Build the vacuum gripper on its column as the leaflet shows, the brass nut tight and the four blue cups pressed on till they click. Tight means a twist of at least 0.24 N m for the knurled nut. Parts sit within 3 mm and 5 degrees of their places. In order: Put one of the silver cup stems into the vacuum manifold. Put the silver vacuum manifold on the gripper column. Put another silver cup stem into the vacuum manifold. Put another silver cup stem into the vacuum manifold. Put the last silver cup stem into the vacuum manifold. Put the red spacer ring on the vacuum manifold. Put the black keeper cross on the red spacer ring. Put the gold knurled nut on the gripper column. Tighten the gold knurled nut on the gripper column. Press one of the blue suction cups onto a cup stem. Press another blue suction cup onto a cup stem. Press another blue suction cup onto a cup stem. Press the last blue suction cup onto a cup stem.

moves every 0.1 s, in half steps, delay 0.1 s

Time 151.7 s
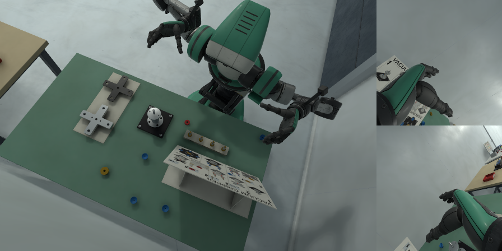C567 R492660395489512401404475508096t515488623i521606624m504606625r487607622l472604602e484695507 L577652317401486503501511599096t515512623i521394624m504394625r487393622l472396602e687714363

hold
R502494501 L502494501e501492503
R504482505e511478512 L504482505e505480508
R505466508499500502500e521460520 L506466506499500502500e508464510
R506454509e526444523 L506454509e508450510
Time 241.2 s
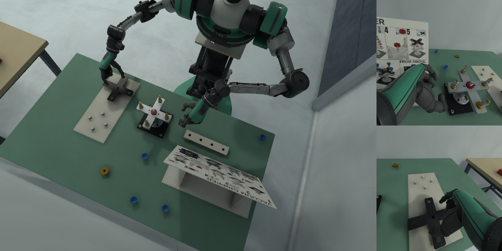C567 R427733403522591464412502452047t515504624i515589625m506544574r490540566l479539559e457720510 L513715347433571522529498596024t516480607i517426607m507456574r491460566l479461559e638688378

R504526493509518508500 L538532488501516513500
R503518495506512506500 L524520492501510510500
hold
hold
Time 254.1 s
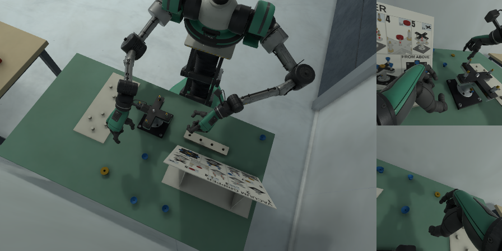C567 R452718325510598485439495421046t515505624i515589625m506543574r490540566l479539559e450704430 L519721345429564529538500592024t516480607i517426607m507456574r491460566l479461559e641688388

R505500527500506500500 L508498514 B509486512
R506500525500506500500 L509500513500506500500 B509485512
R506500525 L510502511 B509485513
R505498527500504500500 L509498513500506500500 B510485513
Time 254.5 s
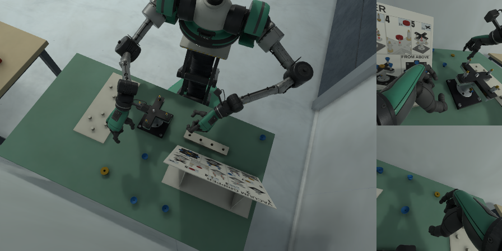C567 R451718325511598485439495421046t515505624i515589625m506543574r490540566l479539559e442706428 L519721345429564529539500592024t516480607i517426607m507456574r491460566l479461559e639688391

R507500526502506501500 L509498515500506500500 B510485514
R507500526500506500500 L510500514500506500500 B509485514
R506500528501506498500 L510500514500506500500 B509485513
R506498528501506498500 L509498515500506500500 B510484513
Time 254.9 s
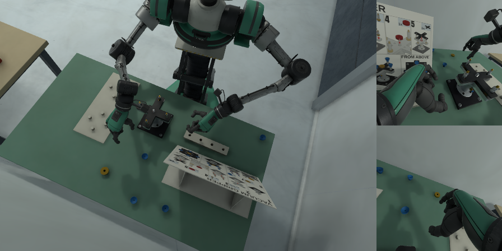C567 R451718325511598485439494421046t515505624i515589625m506543574r490540566l479539559e436709425 L519721345429564529538500592024t516480607i517426607m507456574r491460566l479461559e637688395

R505498527502506501500 L508498514500506500500 B510484514
R506502525502504501500 L509500513500506500500 B509485513
R507502526500504500500 L510500514502506501500 B509485513
R509498527500504500500 L512498515502506501500 B510485513
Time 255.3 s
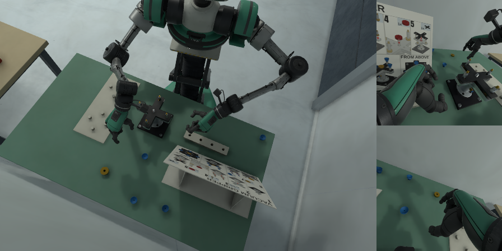C567 R451718325511598485439495421046t515505624i515589625m506543574r490540566l479539559e429710421 L518721345429564529539500592024t516480607i517426607m507456574r491460566l479461559e635688398

R506498528500506500500e489502510 L510498514500504500500 B510485513
R504500524 L507500511500504500500 B509486512
R506500525503504499500 L507500511500506500500 B508486512
R507498526503504499500 L509498513500506500500 B508486512
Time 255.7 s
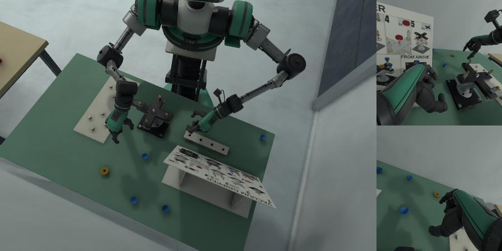C567 R450718324511598485439495421046t515505624i515589625m506543574r490540566l479539559e422711417 L518721345429564529538500592024t516480607i517426607m507456574r491460566l479461559e632688401

R507498526500506500500 L510500514500504500500 B509486512
R505500522500506500500 L509500513500504500500 B508487512
R504500519500504500500 L508500510500506500500 B508488511
R504500519500504500500 L508500510 B507488510
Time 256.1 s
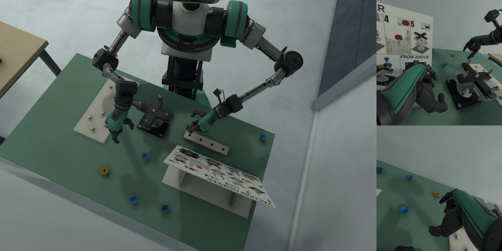C567 R451718324511598485439495421046t515505624i515589625m506543574r490540566l479539559e417712413 L518721345429564529538500592024t516480607i517426607m507456574r491460566l479461559e630687404

R506498520 L508498510500504500500 B507489510
R504500519500504500500 L505500510500504500500 B507489510
R504498519502504501500 L505498510500504500500 B507490509
R505500515 L506500509 B506490508
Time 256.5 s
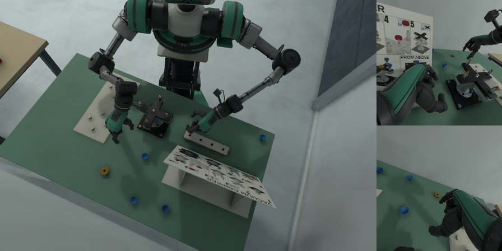C567 R450718324511598485439495421046t515505624i515589625m506543574r490540566l479539559e413713409 L518721345429564529538500592024t516480607i517426607m507456574r491460566l479461559e628687407

R505500515500502500500 L505498508500504500500 B505492507
R505498515500504500500 L506498509 B505492507
R503498514 L506500506500502500500 B504493506
R503500511 L506500506500502500500 B504493506
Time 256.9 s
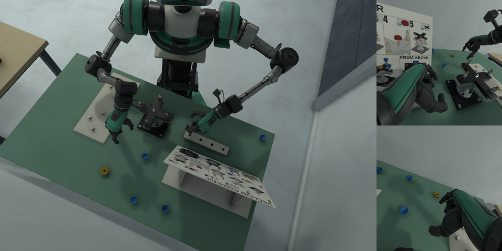C567 R451717324511598485439495421046t515505624i515589625m506543574r490540566l479539559e410714406 L518720345429564529538501592024t516480607i517426607m507456574r491460566l479461559e626687409

R501502510500502500500 L504500505 B503494505
R502500508 L504500505500502500500 B503495504
R502498508 B502496503
L502498504 B502497503
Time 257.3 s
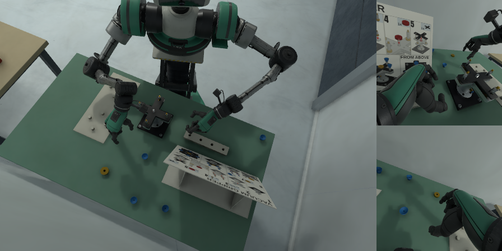C567 R450718324511598485439495421046t515505624i515589625m506543574r490540566l479539559e409715404 L518721345429564529538500592024t516480607i517426607m507456574r491460566l479461559e625687410

R502498504500502500500
L501498503500502500500 B501499501
hold
L500500500
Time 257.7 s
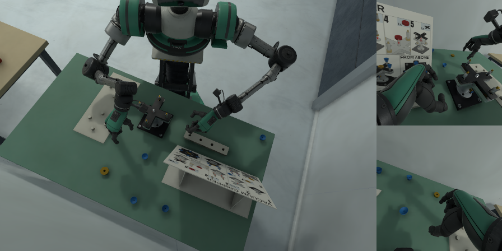C567 R450718324511598485439495421046t515505624i515589625m506543574r490540566l479539559e408715403 L518720345429564529539500592024t516480607i517426607m507456574r491460566l479461559e625687410

hold
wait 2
Rt500499500i501501500m500500501
Rt500495501i503506501m500501514
Rt500489500i506512500m499517537
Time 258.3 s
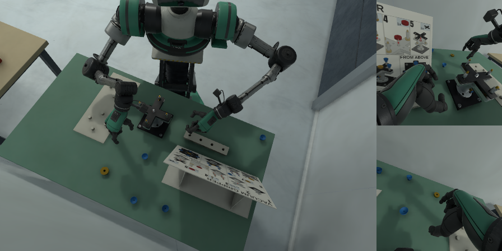C567 R450718324511598485439495421046t515505624i515589625m506543575r490540566l479539559e408715403 L518721344429564530539500592024t516480607i517426607m507456574r491460566l479461559e624687410

Rt500486499i506513499m499541546
Rt500488498i506509499m501554533
Ri504506499
Rm501524501
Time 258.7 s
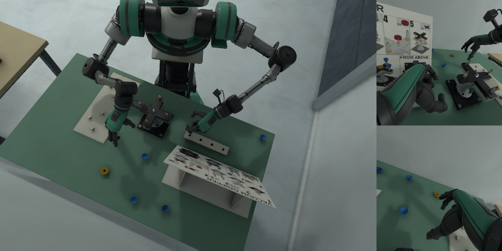C567 R450718324511598485439495421092t515490623i523604625m506589625r490540566l479539559e408715403 L518721344429564530539500592024t516480607i517426607m507456574r491460566l479461559e624687410

Rm500512500
hold
hold
hold
